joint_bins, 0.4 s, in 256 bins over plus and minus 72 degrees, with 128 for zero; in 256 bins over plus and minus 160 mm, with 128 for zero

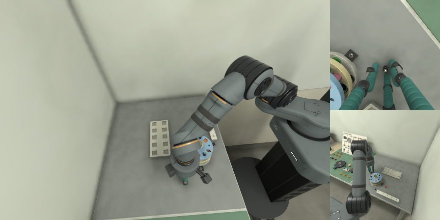R joints 35 -63 46 87 -15 55 16, 563 112 21, 0 0 -100, 4 100 0, 31. Torso joints 748. Base. Camera 597 338 711, 3 -67 -74, -100 5 -9

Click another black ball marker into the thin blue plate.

128 128 128 128 128 128 128 15 128 128 128 128
